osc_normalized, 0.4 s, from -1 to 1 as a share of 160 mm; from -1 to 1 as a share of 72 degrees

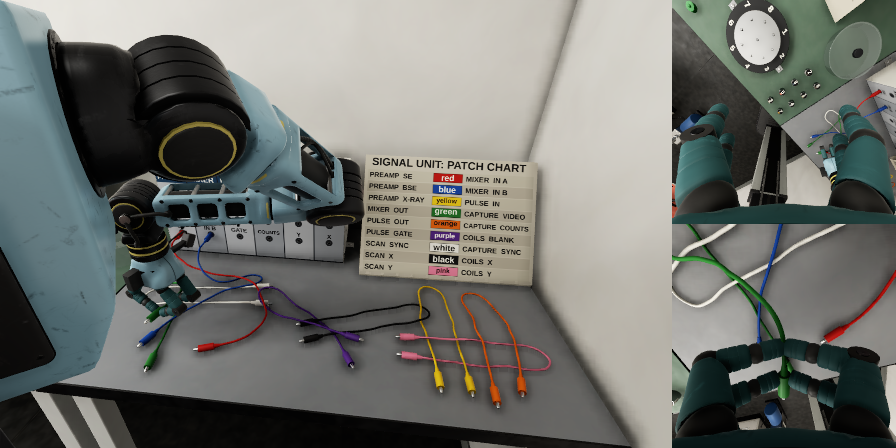R 308 -174 65, 2 -3 -100, -79 -61 0, 0, tips 19 -5 107, 19 6 107, -19 11 107, -19 -11 107. L 547 107 361, 0 0 -100, 29 -96 0, 112, tips 19 66 131, 19 -66 131, -19 -66 131, -19 66 131. Base. Camera -256 -198 520, 76 -44 -48, -49 -87 3

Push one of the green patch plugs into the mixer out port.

[0.185, -0.034, 0.114, 0.000, -0.006, -0.557, 1.00, 0.000, 0.000, 0.000, 0.000, 0.000, 0.000, 0.000, 0.000, 0.000, 0.000, 0.000, 0.000, 0.000, 0.000, 0.000, 0.000, 0.000, 0.000, -1.00, 0.000, 0.000, 0.000, 0.000, 0.000, 0.000, 0.000, 0.000, 0.000, 0.000, 0.000, 0.000, 0.000, 0.000, 0.000]
